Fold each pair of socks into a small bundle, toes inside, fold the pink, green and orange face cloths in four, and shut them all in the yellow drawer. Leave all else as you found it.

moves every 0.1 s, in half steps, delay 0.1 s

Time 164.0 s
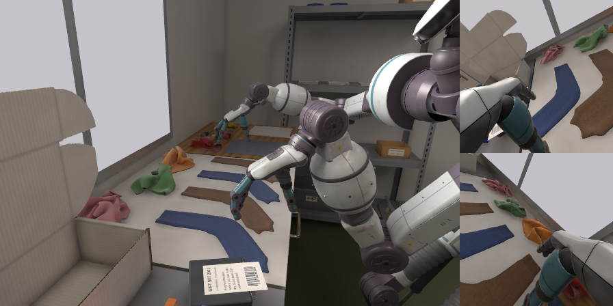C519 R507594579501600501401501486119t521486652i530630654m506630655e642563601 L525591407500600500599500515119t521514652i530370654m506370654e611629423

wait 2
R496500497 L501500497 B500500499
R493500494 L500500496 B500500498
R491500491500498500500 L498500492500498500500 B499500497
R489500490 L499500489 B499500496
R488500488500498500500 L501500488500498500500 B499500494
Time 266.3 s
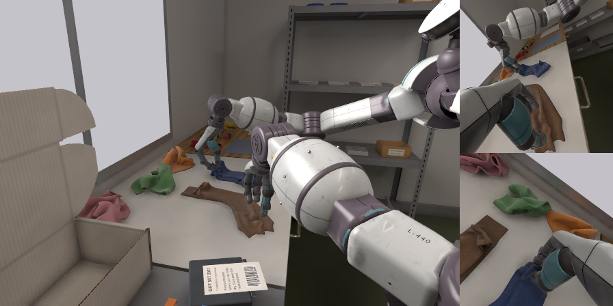C519 R489610532540591490412541523000t522548653i531567655m505568654e596575567 L524602436499600502527502404055t521480653i530405655m506404654e572566306

R521464494502508508500
R523468494502508508500
R525470491502508508500
R529472490503510510500
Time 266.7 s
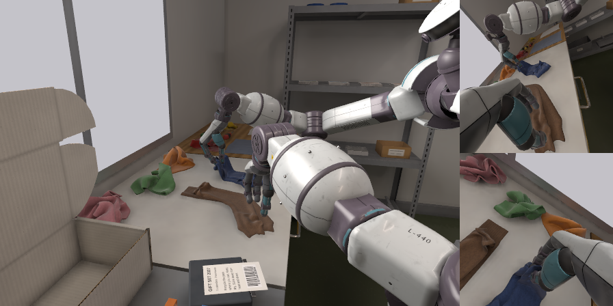C519 R493602530534594490411535528000t522548653i531567655m505568654e600575571 L524602436499600502527502404055t521480653i530405655m506404654e572566306

R529472490503510510500e522498521
R530470490503512510500
R532470489503512512500
R534472487505514511500
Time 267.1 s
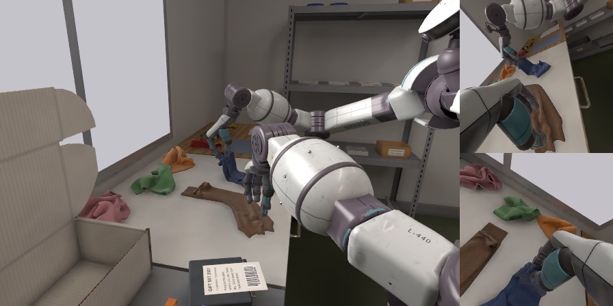C519 R499597528526596489411528536000t521548653i531567655m505568654e604575575 L524602436499600502527502404055t521480653i530405655m506404654e572566306

R535476485505514511500
R535480485505516511500
R535486485504516509500
R535490483506516509500
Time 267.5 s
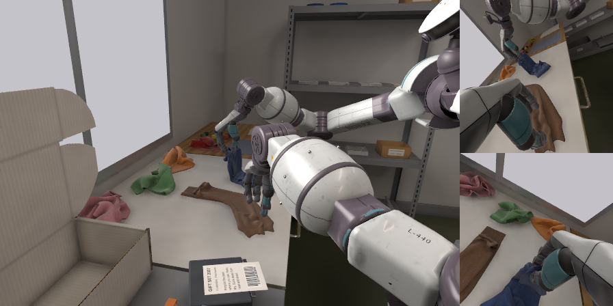C519 R505592525516598491413518546000t521548652i531567655m505568654e608577577 L524602436499600502527502404055t521480653i530405655m506404654e572566306

R532496481506514509500
R534504479506514509500
R533506477506514509500
R535508474506516509500e506510498
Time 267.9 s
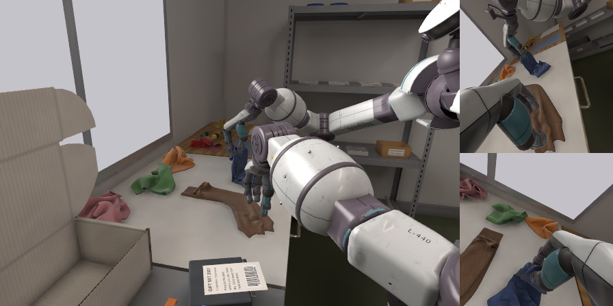C519 R512592522509599494418511556000t521548652i531567655m505568654e611580577 L524602436499600502527502404055t521480653i530405655m506404654e572566306

R532510473506516509500
R532514473506516507500
R530516473506514507500
R528516474506512507500
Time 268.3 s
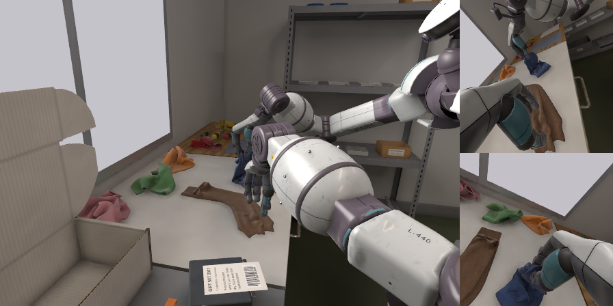C519 R518594516501600498424502565000t521548652i531567655m505568654e611583576 L524602436499600502527502404055t521480653i530405655m506404654e572566306

R526518474505510505500
R524520475505510505500e496508491
R521522476505508505500e494490502
R521524478505508505500e490470511
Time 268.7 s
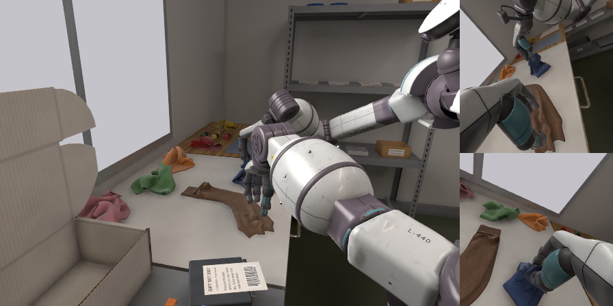C519 R523598511497600502429497570000t521548652i531567655m505568654e611584575 L524602436499600502527502404055t521480653i530405655m506404654e572566306

R521526478505508503500e490466515
R521530478505506503500e486466510
R517532479505506503500e487472507 L500500500502500499500
R514530482e489480505
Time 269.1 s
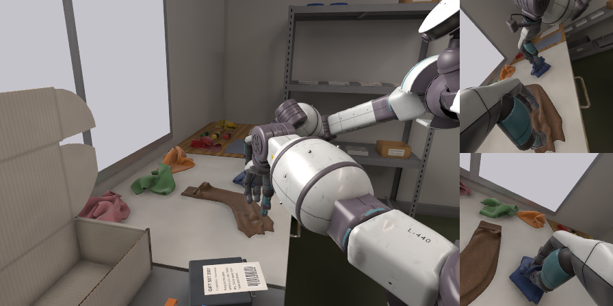C519 R527603507494600506432492573000t521548652i531567655m505568654e609578577 L524602436499600502527502404055t521480653i530405655m506404654e572566306

R510522485502502501500t504525490e492488500
R508516490e496494499
Re498496499
hold
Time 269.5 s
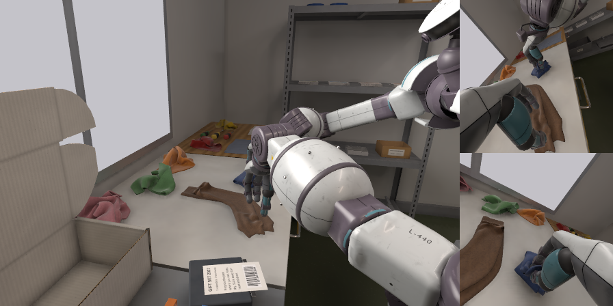C519 R529607505493599508433489574000t521548652i531567655m505568654e608576577 L524602436499600503527503404055t521480653i530405655m506404654e573566306

hold
hold
hold
R502508499
R505514497
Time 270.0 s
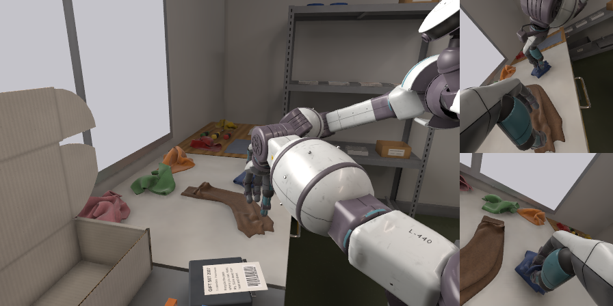C519 R528607505493599508433490574000t521548652i531567655m505568654e608576577 L524602436499600503527503404055t521480653i530405655m506404654e573566306

R507518496
R507516496
R506510498t503518493i499487494m501494497
R505504497t501507498i499496498m501499499
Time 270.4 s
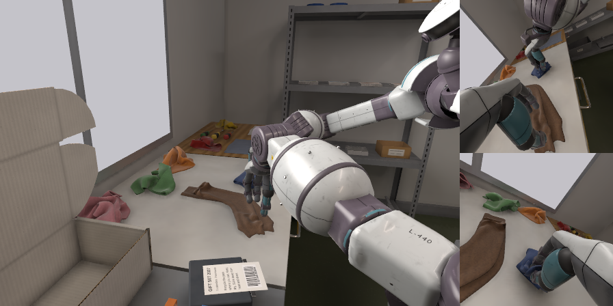C519 R530611504493599508433490574000t521548652i531567655m506568654e609578577 L524602436499600503527503404055t521480653i530405655m506404654e573566306

R505500497t501495501i499506500m500505500
R505500495t501497501i499503500m500502500e496496499
R505500495t501493501i500506500m500505500e494490502
R503498495t500496500i500502500m500502500e492486502
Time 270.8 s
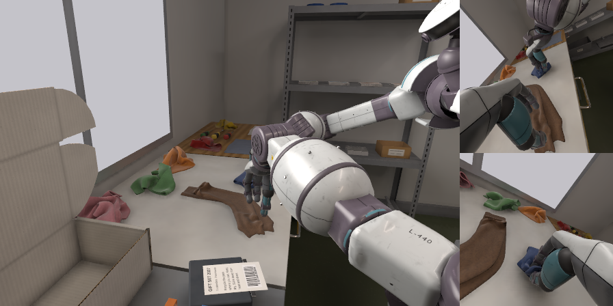C519 R531611503493599508433490574006t522545653i530571655m506572654e608577577 L524602436499600503527503404055t521480653i530405655m506404654e573566306

R505498495t500495500i500504500m500504500e494488502
Rt500499500i500501500m500501500e494488502
R505498495t500497500i500504500m500504500
Rt500494500i500506500m500506500e494490502
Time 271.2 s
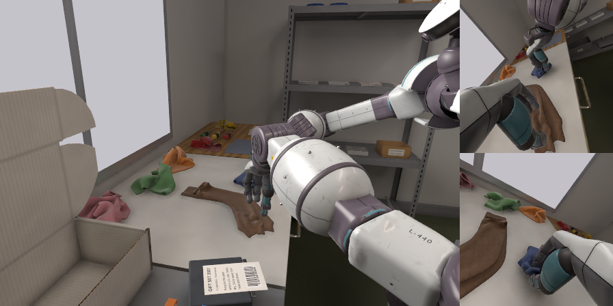C519 R532610502493599508433489574015t521540653i530576655m506576654e607575577 L524602436499600503527503404055t521480653i530405655m506404654e573566306

R503500497t500492500i500508500m500507500
Ri500505500m500505500
hold
R500500500
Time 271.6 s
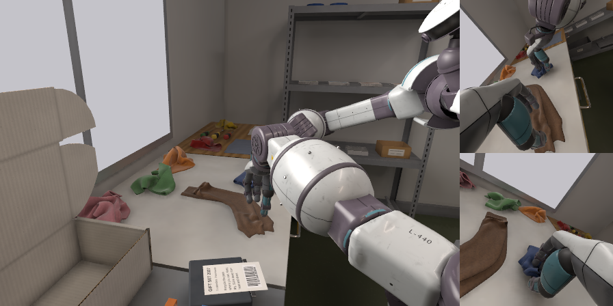C519 R532610502493599508433490574029t521533653i530583654m506583654e607574577 L524602436499600503527503404055t521480653i530405655m506404654e573566306

hold
Ri500501500
R500492500m500501500e497490503
R501482502498500499500e493478506
R501468504498498499500t500498500i500502500m500502500e494472510
R501460504497496497500t500499500i500501500m500501500e494472510
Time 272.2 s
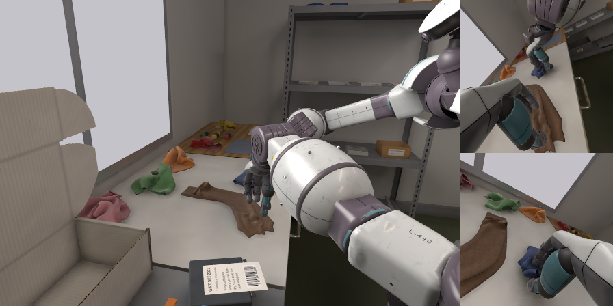C519 R532608502494600507433491574031t521532653i530584655m506584654e606571579 L524602436499600503527503404055t521480653i530405655m506404654e573566306

R499456502497494497500t500497500i500503500m500503500e493462512
R497460503497492497500t500499500i500501500m500501500e492446517
R497466503498490499500t500497500i500503500m500503500e497444519
R497470503497490497500t500499500i500501500m500501500e498450517
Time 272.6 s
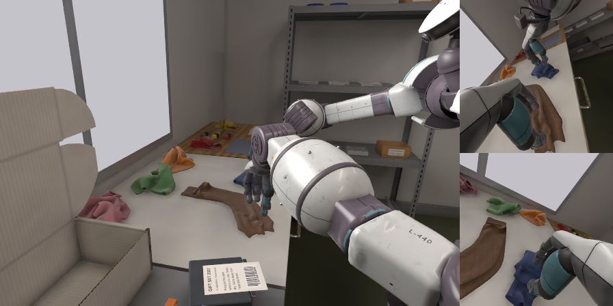C519 R532600502495600505430493571035t521530653i530586655m506586654e605562582 L524602436499600503527503404055t521480653i530405655m506404654e573566306

R492476500497488497500t500497500i500503500m500503500e499464511
R479482499497486497500t500499500i499500500m500501500
R458488497497482497500t500496500i500503500m500503500
R436488492497478497500t500499500i500501500m500501500
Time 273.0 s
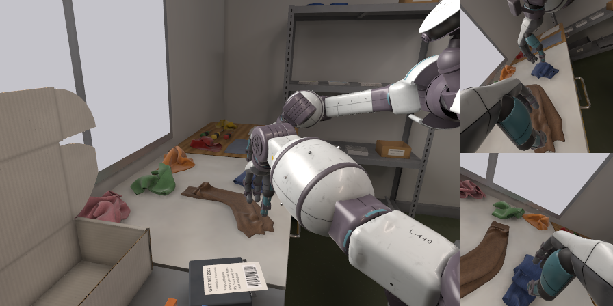C519 R529595502497600503424496565040t521528653i529588655m506589654e604557583 L524602436499600503527503404055t521480653i530405655m506404654e573566306

R414488487497476497500t500496500i500504500m500503500e476484486
R401490485498474499500t501499500i500501500m500501500e470482481
R398492483498474499500t501496500i500503500m500503500e467484476
R405494484498476499500i500503500m500503500e466490474
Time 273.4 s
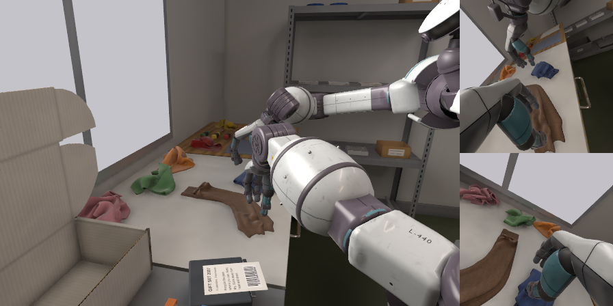C519 R512594500500600501414499551045t521525653i530591655m506591654e598553579 L524602436499600503527503404055t521480653i530405655m506404654e573566306

R413498484498480501500t500497500e468494473
R421504483498482501500
R428508484498484501500
R432512485498484501500
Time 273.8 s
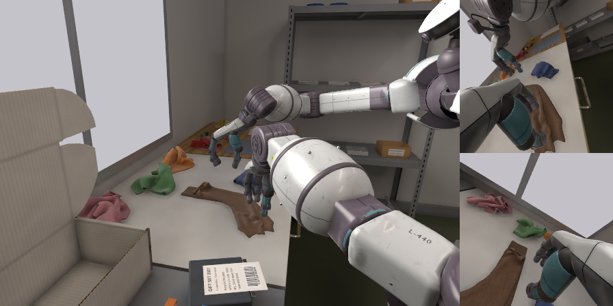C519 R495594497502600500408502538051t521522653i530594655m506594654e592552573 L524602436499600503527503404055t521480653i530405655m506404654e573566306

R434518484498486501500
R434522484498488501500e473504470
R436528484498488501500e473504468
R438530483500488500500e472506466
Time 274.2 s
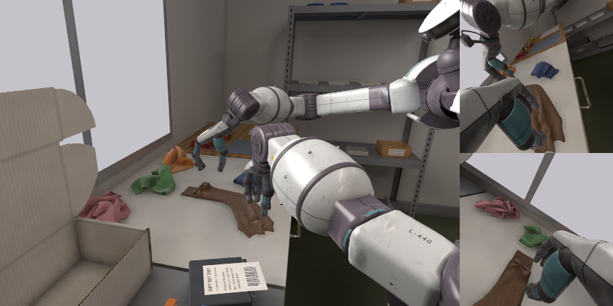C519 R482597494503600499405503530051t521522653i530594655m506594654e586553567 L524602436499600503527503404055t521480653i530405655m506404654e573566306

R448530485500492500500e477510469
R462524487
R478514493499498502500
hold
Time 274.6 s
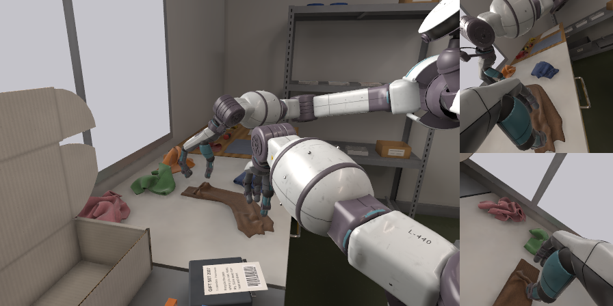C519 R472603491504600499403504525051t521522653i530594655m506594654e582555562 L524602436499600503527503404055t521480653i530405655m506404654e573566306

hold
hold
hold
R499508498 L500510500
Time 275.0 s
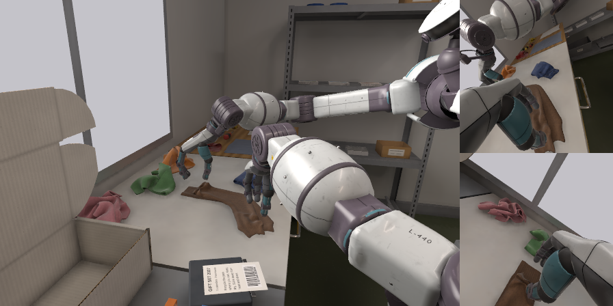C519 R472603491503600499403503524051t521522653i530594655m506594654e582555562 L524602436499600503527503404055t521480653i530405655m506404654e573566306

R501518498t500501500i500499500m500499500 L499520502500498500500t501498500i500502500m500502500
R501528498 L497530505500496500500t501496500m500501500
R501530498i500498500 L495532505t501492499i500505499m500502499
R501532498t500504500 L497534505500498500500t500498500i500502500m500503500
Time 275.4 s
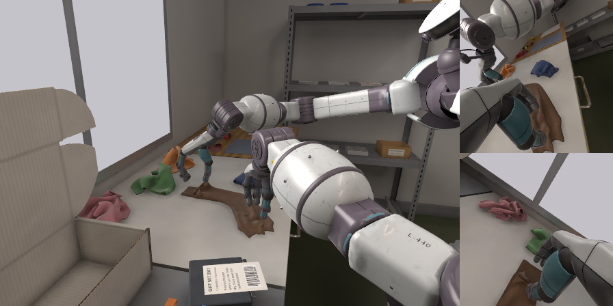C519 R472607491503600499403503524050t522523653i530593655m506593654e583557561 L523606436499600503529503404051t521477653i530406655m506405654e573568307

R501528498t500501500 L497530503500498500500t500497500i500503500m500502500
R499526498 L499526502t500494499i500505499m500503500
R500522500 L499522502t500501500i500501500m500499500
R500522500e500502500 L500520500i500498500m500501500
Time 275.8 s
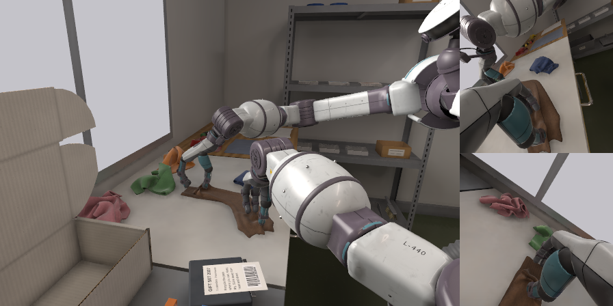C519 R472613491503600499403503524048t522524653i530592655m506593654e583560561 L523612437500600503530503405041t522471653i530412654m506408654e574571307

R500518500 L498518501
R500516500 L500514500
R500516500 L501512502
R500512500 L500508500
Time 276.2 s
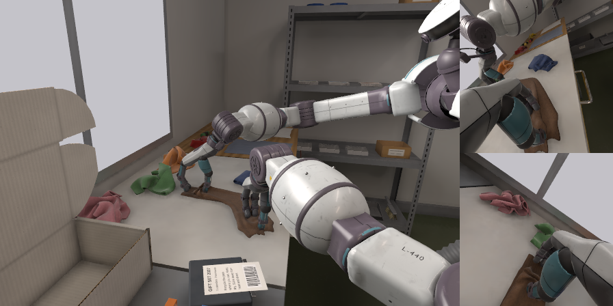C519 R472616491503600499403503524048t522524653i530592655m506593654e583561561 L523615437499600503530503405046t522475653i530409654m506409654e574572308

R500508500
R500508500499500498500 L498510501
Rm500499500
Rt500499500 Lm500499501
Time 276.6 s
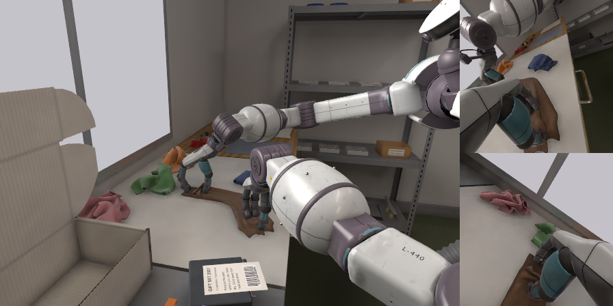C519 R472616491503600499403503524048t522524653i530592655m506593654e583561561 L523615437499600502530502405046t521475653i530409654m506409654e574572308

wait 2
R502508499t499500500i500499500m500499500 L499508502t500500501m500501500
R504508499t500504500i500496500m500496500 L497508505t500496500i500504500m500504500
R506508498t500503500i500498500m500499500
R506508498t501510499i500494499m500497500 L498510507t500494500i500504500m500504500
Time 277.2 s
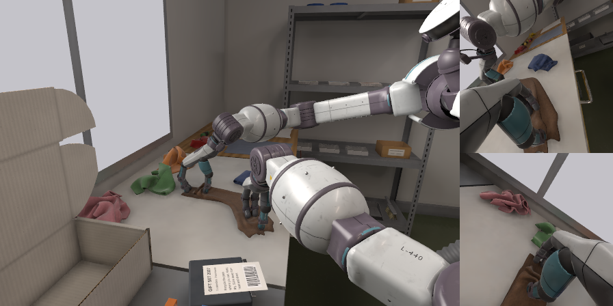C519 R473616491503600499403503524044t521526653i530590655m506590654e584561561 L523615438499600502530502405043t521475653i530411654m506411655e573572308

R506508498t500501500i500498500 L498508507i500504500m500504500
R506508498t500503500i500496500m500496500 L496508507t500495500i500504500m500504500
R506508500t500502501i500497501m500496501 L496510507t501495500i500504500m500503500
R508508500i500496500m500496500 L496510507t500495500i500504500m500504500
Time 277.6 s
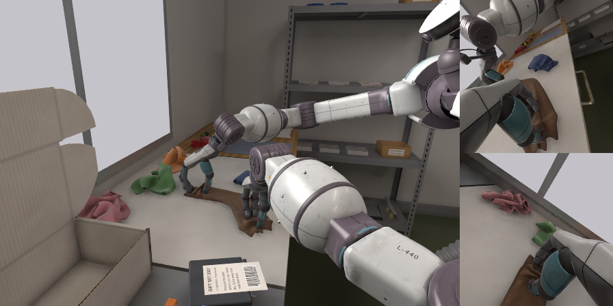C519 R474616490503600499403503524035t521531653i530587654m506587654e584561561 L522615439499600502530502405034t521471653i530416654m506416654e573573309

R508508500t500503500i500495500m500495500 L498510507t500495500i500504500
R506508498t500504500i500495500m500495500 L498510507t500494499i500504500m500504500
R506508498i500495500m500495500 L498510507t501494499i500504500
R506508500t500503500i500495500m500495500 L498508507t501495500i500504500m500504500
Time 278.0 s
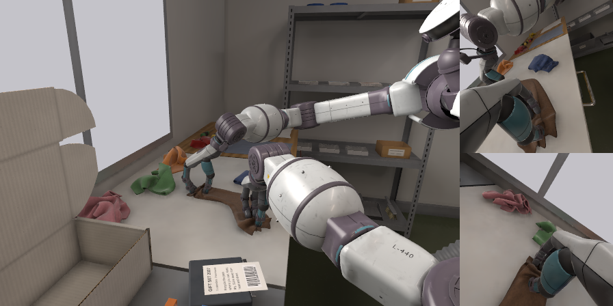C519 R475616490503600499403504524025t522536653i529581655m506581654e585562562 L522615440499600502530502405024t520466653i530421654m506421654e572573311

R506508500t500503500i500495500m500495500 L498508507i500503500
R506508500t500503500i500495500m500495500 L498508507t500497500i500504500m500504500
R506508498t500503500i500496500m500496500 L498508507t500495500
R506508498t500503500i500495500m500495500 L496508507i500504500m500504500
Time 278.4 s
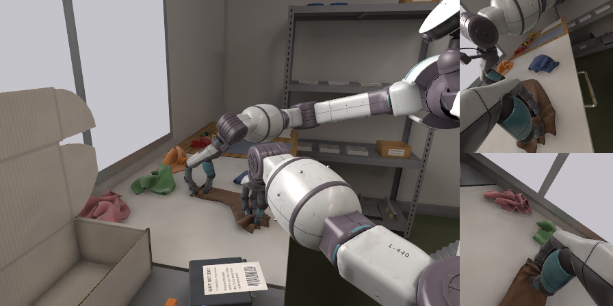C519 R477616490503600499403504524015t522540653i529575655m506575655e585562562 L522615441499600502530502405016t521463653i530426654m506426654e571574312

R508508498t499503500 L496508507t501495500
R508508500t499503501i500495500m500495500 L498508507t501495500i500504501m500504501
R508508500t499503501i500494500m500495500 L498508507t501495500i500504501m500504501
R506510498t500504500i500493499m500494499 L498508507t500495500i500505500m500504500
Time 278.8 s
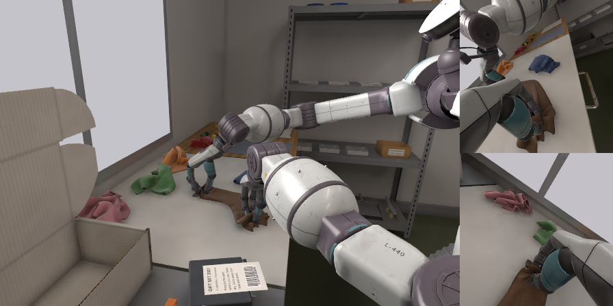C519 R478616489503600499403503524007t522543653i529571655m506571655e586562563 L521615443499600502530503405007t521458653i530430655m506430654e571574313

R504510499t500506499i500492499m500493499 Lt500494500i500507500m500505500
Rt500502499i500497499m500493499 Lt500498499i500507499m500505500
Rt500507498i500494498m500497498 Lm500505500
Rt501518494i500487495m501494496 Lt501492498m500502499
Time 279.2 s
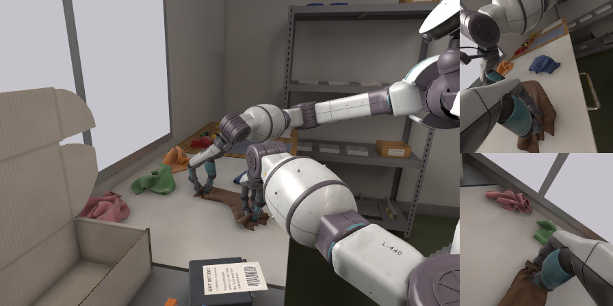C519 R479616489503600499403504524004t522543654i530568656m505567656e586562563 L521615443499600503530503405002t521458654i530435655m506435655e570575313

Rt502528490i499481492m501491495 Lt502481495i499510496m500504497
Rt503531488i499480491m501490495 L499510498t503472491i499516493m500506496
Lt504468488i499519491m501509495
hold
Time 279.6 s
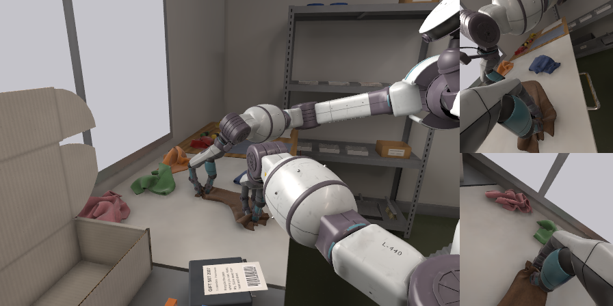C519 R479616489504600499403504524002t522544654i530566655m506567655e586562563 L521615443499600503530503405000t520456654i529436655m506435654e570575313

Ri499481492
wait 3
L498508501
R498506501498500494500 L498500501
R498502501499498488500 L497490503e496490499
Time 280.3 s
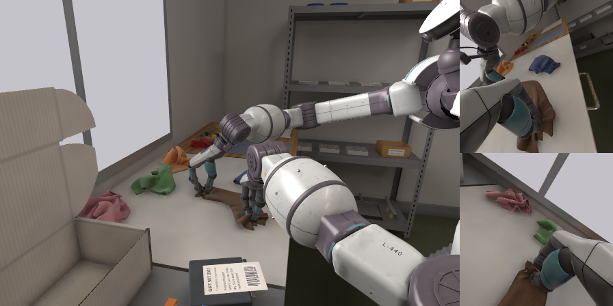C519 R479616489504600499403504524002t522544653i529567655m506567655e586562563 L521615443499600503530503405000t518456654i525436655m507435654e570575313

R496496501497498482500 L496478507498500501500
R498490501494500479500 L496468509
R499488502494500477500 L497464513498500499500
R499488502494500479500 L496466516497500497500
